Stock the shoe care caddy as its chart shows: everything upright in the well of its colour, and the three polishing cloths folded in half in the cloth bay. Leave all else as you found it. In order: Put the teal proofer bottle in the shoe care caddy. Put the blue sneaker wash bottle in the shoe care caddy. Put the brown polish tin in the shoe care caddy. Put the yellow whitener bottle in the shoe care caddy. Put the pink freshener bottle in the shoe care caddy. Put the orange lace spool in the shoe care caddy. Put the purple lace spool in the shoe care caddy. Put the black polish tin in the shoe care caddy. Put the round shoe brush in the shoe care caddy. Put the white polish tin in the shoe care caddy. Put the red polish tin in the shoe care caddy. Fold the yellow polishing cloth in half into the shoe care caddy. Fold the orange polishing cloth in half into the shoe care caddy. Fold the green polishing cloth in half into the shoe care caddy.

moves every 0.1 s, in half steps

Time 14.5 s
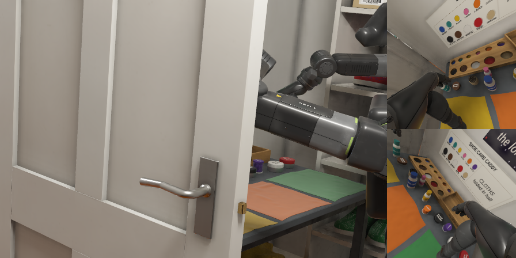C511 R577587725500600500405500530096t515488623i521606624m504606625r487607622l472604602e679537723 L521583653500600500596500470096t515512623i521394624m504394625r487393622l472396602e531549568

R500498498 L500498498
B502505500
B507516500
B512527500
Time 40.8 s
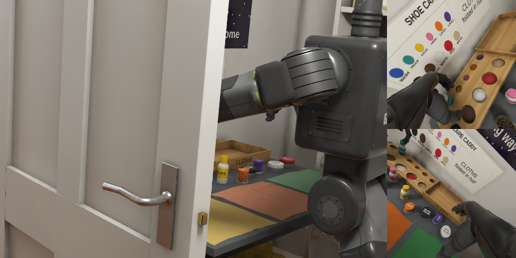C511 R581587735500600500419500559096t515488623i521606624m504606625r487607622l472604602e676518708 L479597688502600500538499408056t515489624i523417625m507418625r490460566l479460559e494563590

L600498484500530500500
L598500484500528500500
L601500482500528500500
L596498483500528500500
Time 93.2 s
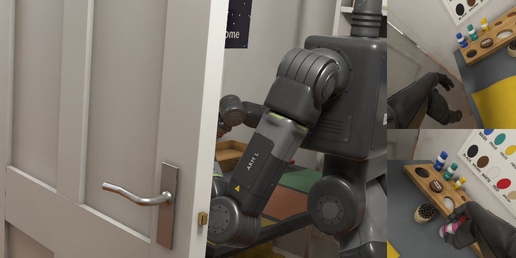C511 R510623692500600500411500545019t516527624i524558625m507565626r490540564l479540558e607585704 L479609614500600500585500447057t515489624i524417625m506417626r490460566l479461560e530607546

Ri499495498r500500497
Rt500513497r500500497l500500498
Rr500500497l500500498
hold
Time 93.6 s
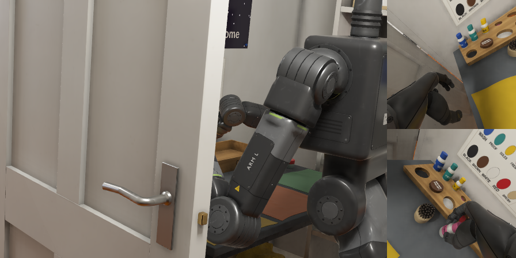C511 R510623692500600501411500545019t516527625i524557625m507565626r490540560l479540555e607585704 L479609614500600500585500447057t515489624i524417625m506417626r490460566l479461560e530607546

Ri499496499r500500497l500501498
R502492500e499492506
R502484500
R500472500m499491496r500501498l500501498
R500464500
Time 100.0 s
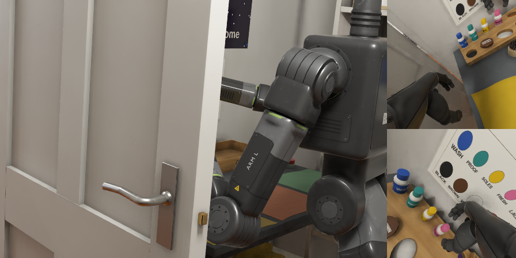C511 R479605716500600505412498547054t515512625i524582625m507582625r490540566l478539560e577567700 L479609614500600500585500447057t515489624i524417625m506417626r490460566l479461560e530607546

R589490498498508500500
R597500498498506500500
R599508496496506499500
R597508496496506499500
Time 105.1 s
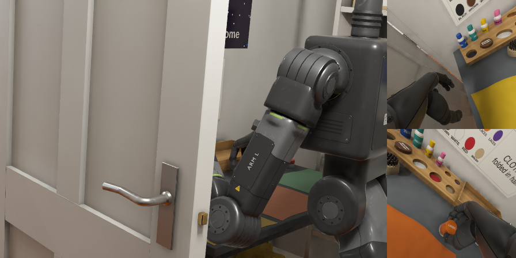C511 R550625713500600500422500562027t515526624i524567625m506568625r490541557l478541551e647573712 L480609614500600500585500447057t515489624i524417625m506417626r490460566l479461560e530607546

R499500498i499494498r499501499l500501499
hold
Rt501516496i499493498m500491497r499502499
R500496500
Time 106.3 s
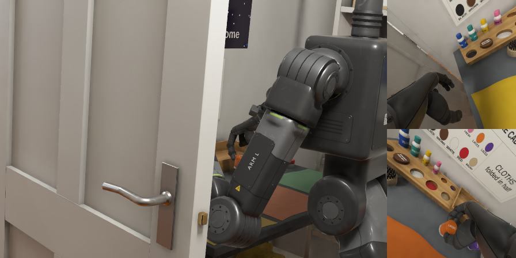C511 R546614714500600500422500562026t515526624i524566625m506568625r489543556l478542551e644571714 L480609614500600500585500447057t515489624i524417625m506417626r490460566l479461560e530607546

R426486518500496500500
R417494520
R415498521502496500500
R417498520501496502500
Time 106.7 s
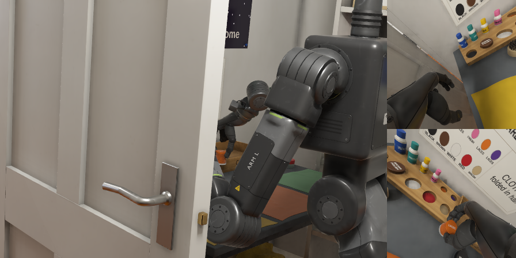C511 R530614719500600500420500560026t515526624i524566625m506568625r489543556l478542551e630575714 L479609614500600500585500447057t515489624i524417625m506417626r490460566l479461560e530607546

R417498520
R417498522501498502500
R417498522502496500500
R417498520
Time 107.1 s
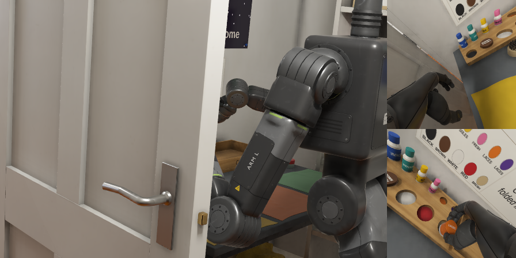C511 R514614723500600501419499558026t515526624i524566625m506568625r489543556l478542551e614576712 L479609614500600500585500447057t515489624i524417625m506417626r490460566l479461560e530607546

R417498520501496502500
R417498520
R421496521501498502500e428482483
R428496518501498502500e432478484
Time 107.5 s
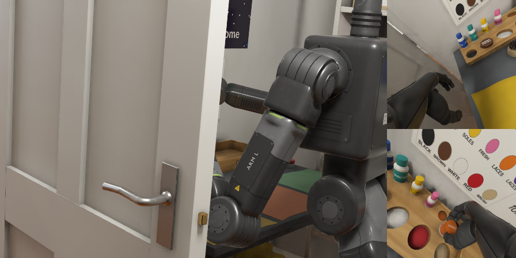C511 R498614727499600501418499557026t515526624i524566625m506568625r489543556l478542551e599574709 L479609614500600500585500447057t515489624i524417625m506417626r490460566l479461560e530607546

R439498516501498502500
R446502512501498502500
R461510509
R474518506
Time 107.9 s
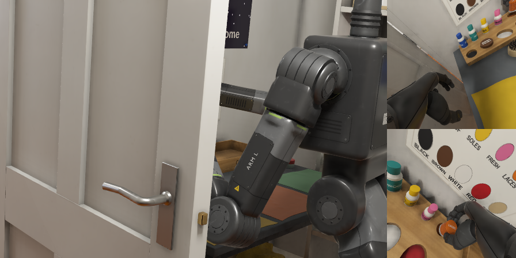C511 R488615730498600501417498556026t515526624i524566625m506568625r489543556l478542551e588571705 L479609614500600500585500447057t515489624i524417625m506417626r490460566l479461560e530607546

R489520504
R496514501
R502508500
hold
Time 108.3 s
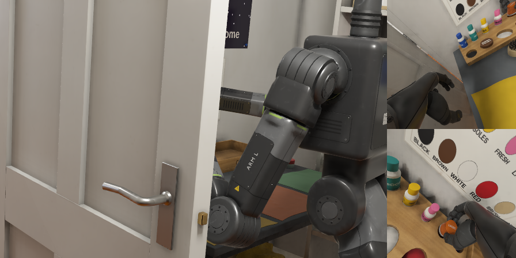C511 R487618730498600501417498556026t515526624i524566625m506568625r489543556l478542551e586571704 L479609614500600500585500447057t515489624i524417625m506417626r490460566l479461560e530607546

hold
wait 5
R504500499
R504502499500498498500
R504502501
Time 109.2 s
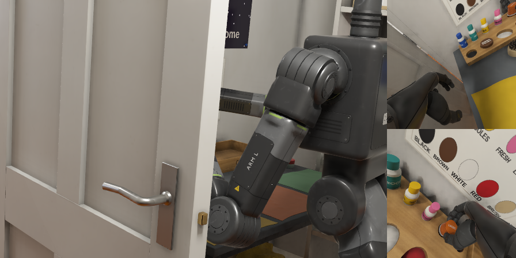C511 R487619730499600501417498555026t515526624i524566625m506568625r489543556l478542551e586572704 L479609614500600500585500447057t515489624i524417625m506417626r490460566l479461560e530607546

R502502500
R502502499
R502504499
R502506499
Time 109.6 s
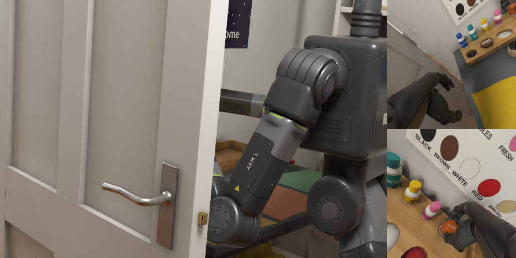C511 R487620730499600501417498555026t515526624i524566625m506568625r489543556l478542551e586572704 L479609614500600500585500447057t515489624i524417625m506417626r490460566l479461560e530607546

R502506500
R500508498
R500506498
R500508498
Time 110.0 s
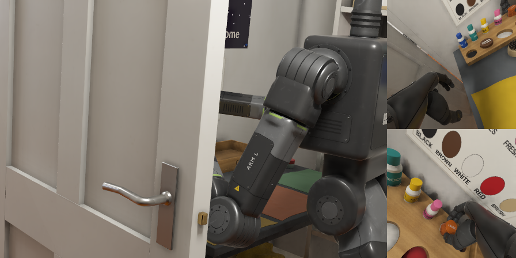C511 R487622730499600501417498555026t515526624i524566625m506568625r489543556l478542551e586572703 L479609614500600500585500447057t515489624i524417625m506417626r490460566l479461560e530607546

R502506500
R502504500
hold
R502498499
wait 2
Rt501508498i499496499m500495498
Rt500501500i500499500m500499500
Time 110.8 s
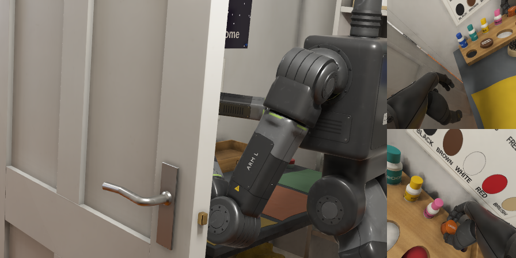C511 R487623730499600501417498555027t515525624i524567625m506568625r489543556l478542551e586573703 L479609614500600500585500447057t515489624i524417625m506417626r490460566l479461560e530607546

Rt500499500i500501500m500501500
Rt500499500i500502500m500502500
Rt500499500i500503500m500503500
Rt500498500i500503500m500503500
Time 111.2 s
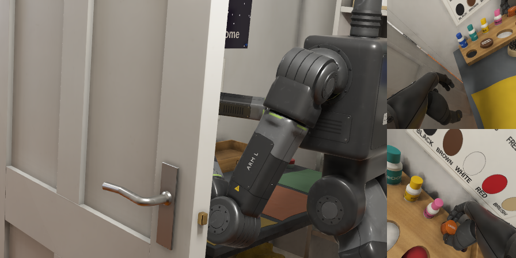C511 R487623730499600501417498555032t515523625i524569625m506571625r489543556l478542551e586573703 L479609614500600500585500447057t515489624i524417625m506417626r490460566l479461560e530607546

Rt500492500i500509500m500508500r500498504l500499503
Rt500490500i500510501m500509500
Rr500498507l501498506
Ri500504500r500500504l501499504
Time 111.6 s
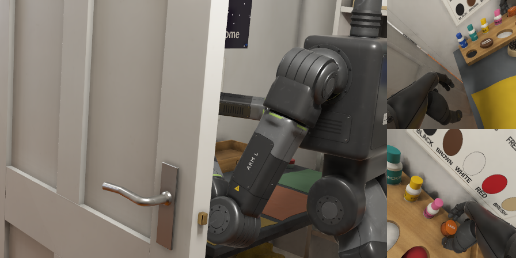C511 R487623730499600501417498555050t515514625i524579626m506580626r490541561l478540555e586573703 L479609614500600500585500447057t515489624i524417625m506417626r490460566l479461560e530607546

Rr500500504l500500503
Rl500500502
Rr500500502
Rr500500502
Rl501500501
Rr500499501
Rl501500501
Ri500501500m500501500r500499501
R500488500
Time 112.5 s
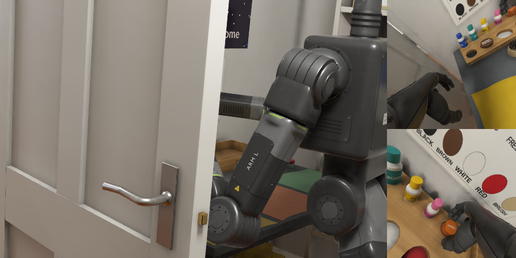C511 R487623730499600501417498555052t515513625i524580625m506580626r490540566l479539559e586573703 L479609614500600500585500447057t515489624i524417625m506417626r490460566l479461560e530607546

R500478500
R500462500
R506454499
R524452504500504500500
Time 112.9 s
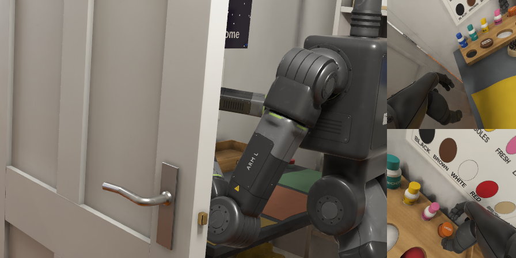C511 R487617731499600502417498555053t515513625i524581625m506581625r490540566l479539559e586571704 L479609614500600500585500447057t515489624i524417625m506417626r490460566l479461560e530607546

R547458509500508500500
R574472515500514500500
R591488517500516498500
R600498519499516498500e587508533
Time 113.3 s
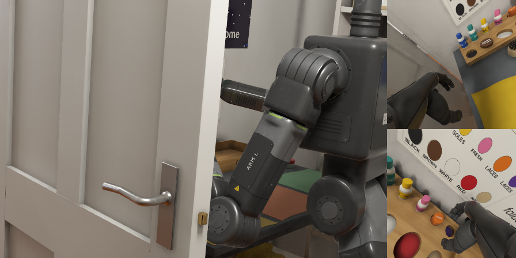C511 R499611733499600502421498561053t515513625i524581625m506581625r490540566l479539559e598572710 L479609614500600500585500447057t515489624i524417625m506417626r490460566l479461560e530607546

R600500519498516500500
R600500521498516500500
R600500519498516500500
R598500519499516498500
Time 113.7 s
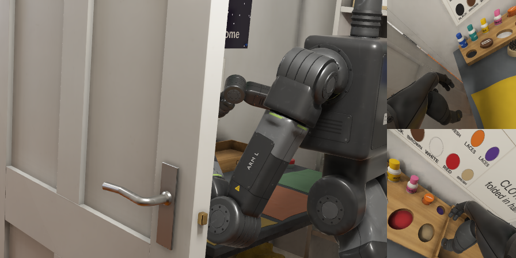C511 R518612737499600501428498570053t515513625i524581625m506581625r490540566l479539559e615573714 L479609614500600500585500447057t515489624i524417625m506417626r490460566l479461560e530607546

R598500519499516498500
R598500519498516500500
R598498519498518500500
R598500519498518500500
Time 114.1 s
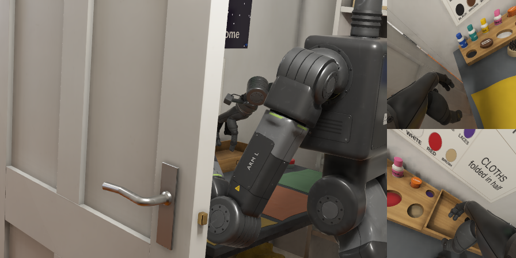C511 R538612741499600501437499577053t515513625i524581625m506581625r490540566l479539559e633571716 L479609614500600500585500447057t515489624i524417625m506417626r490460566l479461560e530607546

R596500518499516498500
R598500521500516498500e587456504
R594504518500516498500
R579522514500514500500
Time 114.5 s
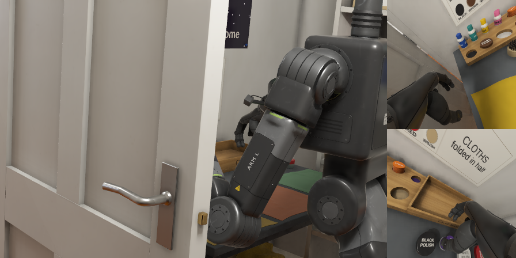C511 R557612744500600501446499584053t515513625i524581625m506581625r490540566l479539559e649564716 L480609614500600500585500447057t515489624i524417625m506417626r490460566l479461560e530607546

R559542510498510500500
R532552505
R512550503
R500538500
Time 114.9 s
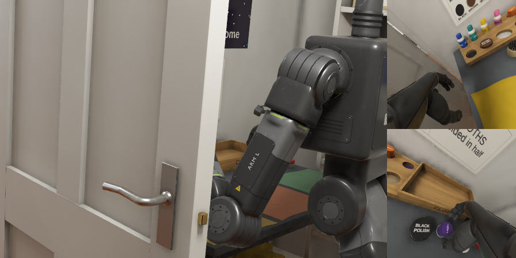C511 R565621746500600500449500586053t515513625i524581625m506581625r490540566l479539559e656563715 L480609614500600500585500447057t515489624i524417625m506417626r490460566l479461560e530607546

R499526498
R499512498
hold
hold
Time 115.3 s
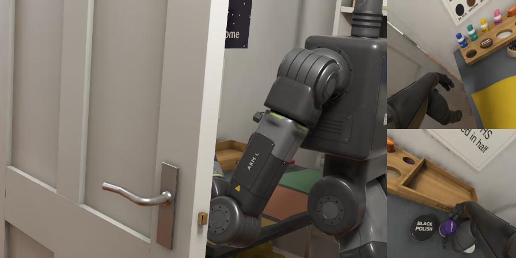C511 R565625746500600500449500586053t515513625i524581625m506581625r490540566l479539559e655564714 L480609614500600500585500447057t515489624i524417625m506417626r490460566l479461560e530607546

R499498498
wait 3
R496498499
hold
hold
R499498498
hold
hold
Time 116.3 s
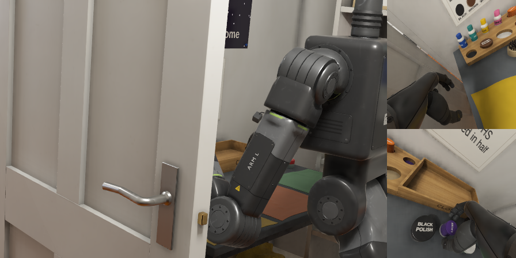C511 R564625746500600500449500586053t515513625i524581625m506581625r490540566l479539559e655565714 L480609614500600500585500447057t515489624i524417625m506417626r490460566l479461560e530607546

Rt500505500i500495500m500495500
hold
Rt500505500m500495500
Rt500505500i500495500m500495500
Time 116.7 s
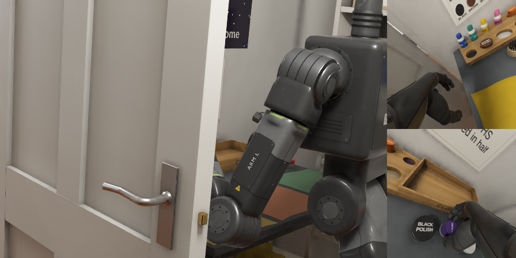C511 R564625746500600500449500586043t515518625i524576625m506576625r490540566l479539559e655565714 L480609614500600500585500447057t515489624i524417625m506417626r490460566l479461560e530607546

Rt500504500i500495500m500495500
Rt500504500m500495500
Rt500505500i500496500m500495500
Rt500505500i500496500m500495500
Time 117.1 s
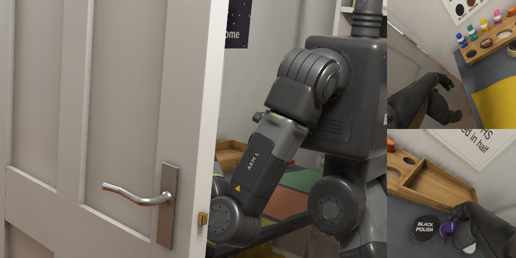C511 R564625746500600500449500586032t515523625i524570625m506570626r490540566l479539559e655565714 L480609614500600500585500447057t515489624i524417625m506417626r490460566l479461560e530607546

Rt500505500i500496500m500495500
Rt500501499i500496500m500499499
Ri500496500m500500499
Ri500496500
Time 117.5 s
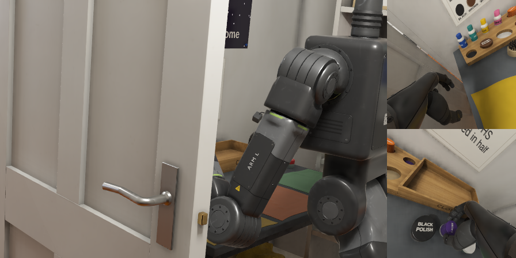C511 R564625746500600500449500586029t515523624i524566625m506569625r490540566l479539559e655565714 L480609614500600500585500447057t515489624i524417625m506417626r490460566l479461560e530607546

Ri499498500
Rt501507499m500497499r500500499
Rt501511498i499497499m500495499r500500497l500500497
hold
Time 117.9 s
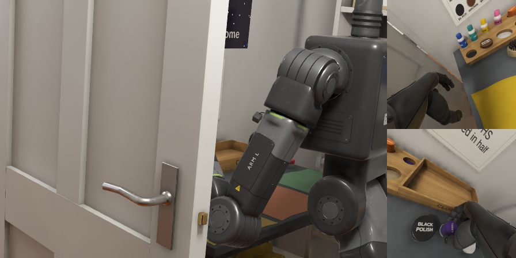C511 R564625746500600500449500586027t515525624i524566625m506569625r490540564l479540558e655565714 L480609614500600500585500447057t515489624i524417625m506417626r490460566l479461560e530607546

Rt501511498i499495499m500495499r500500497
Ri499495498m500494498r500500497l501501498
Rt500511498i499494498l501501498
Rr500500497l501501498
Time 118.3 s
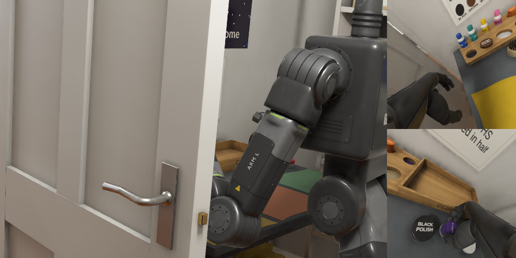C511 R564625746500600500449500586027t515525624i523565625m506568625r490540561l479540555e655565714 L480609614500600500585500447057t515489624i524417625m506417626r490460566l479461560e530607546

Rm500494498r500501497l500500498
hold
R499490498r500501497l500500498
R499484498
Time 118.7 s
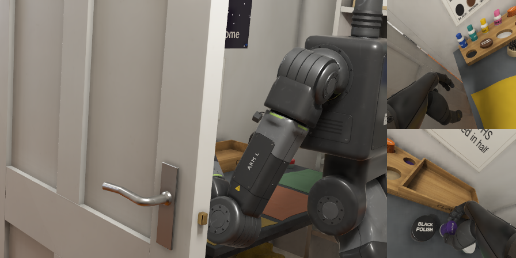C511 R564625746500600500449500586027t515525624i524565625m506568625r490541558l478541553e655565714 L480609614500600500585500447057t515489624i524417625m506417626r490460566l479461560e530607546

R500474500
R500466500r500501499l500501499
R498454500
R495448497
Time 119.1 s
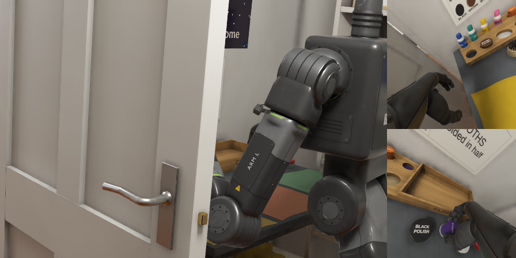C511 R564618746500600500449500586027t515525624i524565625m506568625r490542557l478541552e655562715 L480609614500600500585500447057t515489624i524417625m506417626r490460566l479461560e530607546

R480446497500498500500r500501499
R462452497500494500500
R437468496500490500500
R421486494502488500500
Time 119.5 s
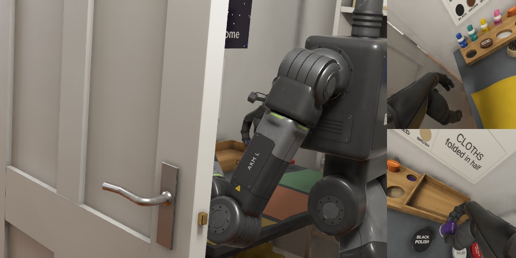C511 R556610746500600500446500584027t515525624i524565625m506568625r490542556l478542551e650563717 L480609614500600500585500447057t515489624i524417625m506417626r490460566l479461560e530607546

R414498492502486500500
R413498494502486500500
R413498494502486500500
R415496495501486502500i500495499l500500499e424514499
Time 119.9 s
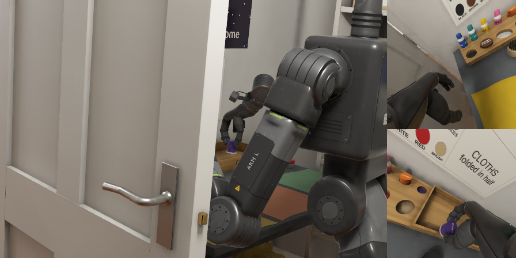C511 R539610745500600501438499578027t515525624i524565625m506568625r490542556l478542551e635570717 L479609614500600500585500447057t515489624i524417625m506417626r490460566l479461560e530607546

R415498493501486502500t501513497m500493498e425510497
R415496495501488502500e425508495
R414498492501488502500t500511497m500494498r499501500
R415496495501488502500t500512497m500493498
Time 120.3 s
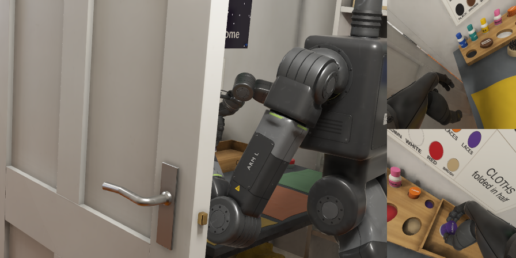C511 R523610744499600501431498573026t515525624i524565625m506568625r490543556l478542551e620572716 L479609614500600500585500447057t515489624i524417625m506417626r490460566l479461560e530607546

R415498493502486500500t501514497i499494499m500492498
R415498495502486500500t501516496i499493498m500491497
R421496494501486502500
R427498495501488502500
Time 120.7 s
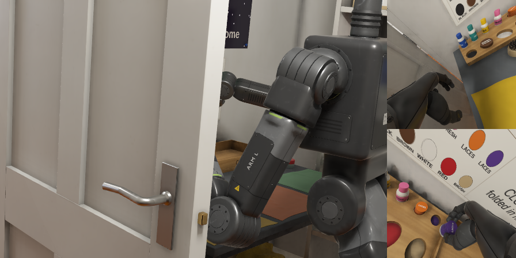C511 R506610744498600501425498566025t515526624i525564625m506568625r489543556l478542551e605571713 L479609614500600500585500447057t515489624i524417625m506417626r490460566l479461560e530607546

R439506496501490502500
R454518495501492502500
R472526496
R488528497
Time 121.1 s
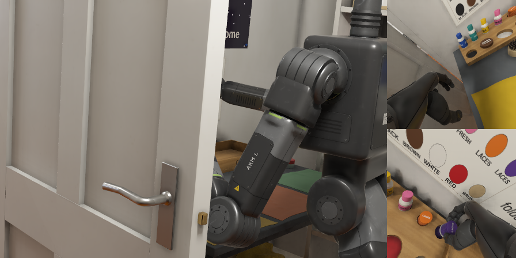C511 R498614743497600501422497562025t515526624i525564625m506568625r489543556l478542551e595571710 L479609614500600500585500447057t515489624i524417625m506417626r490460566l479461560e530607546

R498524500t501511498i499496499m500493498
R502520499
hold
hold
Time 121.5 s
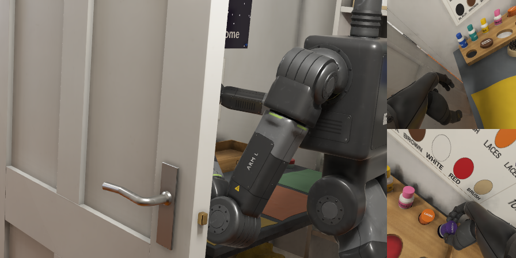C511 R498618743497600502422497562026t515525624i524564625m506568625r489543556l478542551e595572709 L479609614500600500585500447057t515489624i524417625m506417626r490460566l479461560e530607546

hold
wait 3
R504496501
hold
R502498499
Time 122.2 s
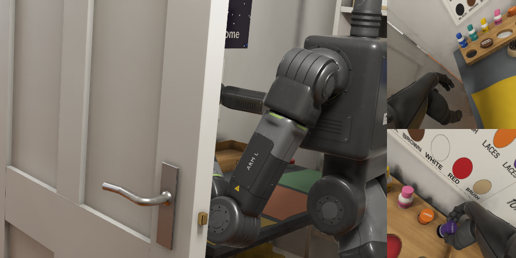C511 R498618744497600502422497562026t515525624i524564625m506568625r489543556l478542551e595572709 L479609614500600500585500447057t515489624i524417625m506417626r490460566l479461560e530607546

hold
hold
R500498498500500498500
R499498496
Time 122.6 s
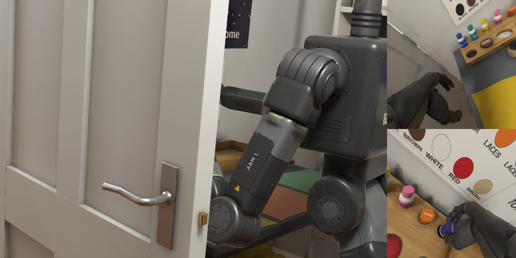C511 R498618743498600502422497562026t515525624i524564625m506568625r489543556l478542551e595572709 L479609614500600500585500447057t515489624i524417625m506417626r490460566l479461560e530607546

R497500493502500499500
R499500494502500499500
R501502496
R500500498
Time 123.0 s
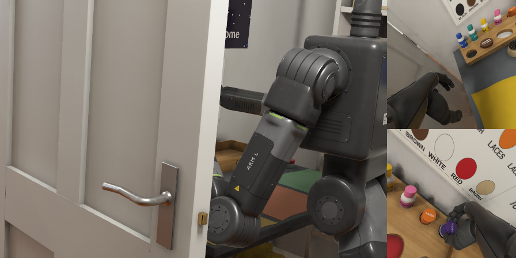C511 R497619742499600503422497562026t515525624i524564625m506568625r489543556l478542551e594572708 L479609614500600500585500447057t515489624i524417625m506417626r490460566l479461560e530607546

R500502498
R502504499t502512497
R502506499
R502506499
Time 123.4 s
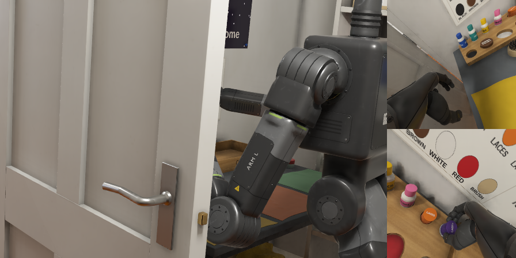C511 R498620742499600503422497562026t516525624i525565625m506568625r489543556l478542551e594573708 L479609614500600500585500447057t515489624i524417625m506417626r490460566l479461560e530607546

R500506498
R500508498
R500508500
R502508499
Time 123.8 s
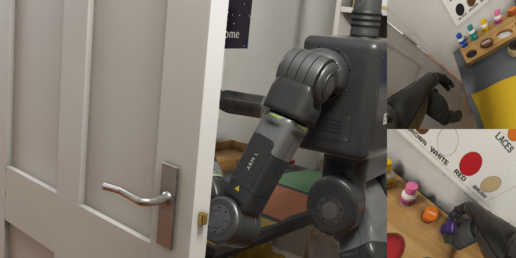C511 R497622743499600503422497562026t516525624i525565625m506568625r489543556l478542551e594573707 L479609614500600500585500447057t515489624i524417625m506417626r490460566l479461560e530607546

hold
R500500498
hold
hold
hold
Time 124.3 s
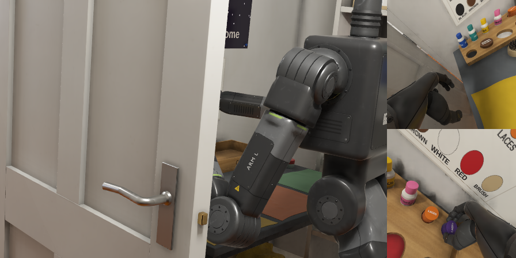C511 R497623742499600503422497562026t516525624i525565625m506568625r489543556l478542551e594574707 L479609614500600500585500447057t515489624i524417625m506417626r490460566l479461560e530607546

Rt500506499i499498500m500496499
Rt501500500i500499500m500499500
Rt500499500i500501500m500501500
Rt500498500i500502500m500502500
